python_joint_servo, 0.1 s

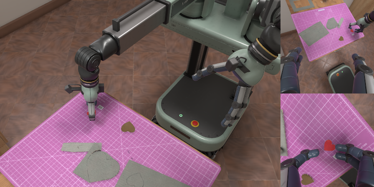R joints 0 92 243 -2 -87 133, 735 -182 25, 9 -4 -100, -68 -73 -4, 36, tips 0 -27 130, 12 26 131, -12 26 131. L joints 13 116 130 25 -95 59, 629 195 280, 40 -34 -85, -46 -88 13, 126, tips 0 75 145, 12 -74 147, -12 -74 147. Torso joints 477. Camera 1068 299 777, -51 -40 -76, -61 79 0
right.servo_j([0.004, 1.605, 0.243, -0.035, -1.512, 2.319])
right.gripper.move(0.036)
right.move_thumb(0.000, -0.027, 0.130)
right.move_index(0.012, 0.026, 0.131)
right.move_middle(-0.012, 0.026, 0.131)
left.servo_j([0.220, 2.028, 0.130, 0.432, -1.665, 1.023])
left.gripper.move(0.126)
left.move_thumb(0.000, 0.075, 0.145)
left.move_index(0.012, -0.074, 0.147)
left.move_middle(-0.012, -0.074, 0.147)
torso.move(0.477)

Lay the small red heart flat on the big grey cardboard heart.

right.servo_j([0.022, 1.598, 0.262, 0.002, -1.596, 2.397])
right.gripper.move(0.037)
right.move_thumb(0.000, -0.027, 0.129)
right.move_middle(-0.012, 0.026, 0.130)
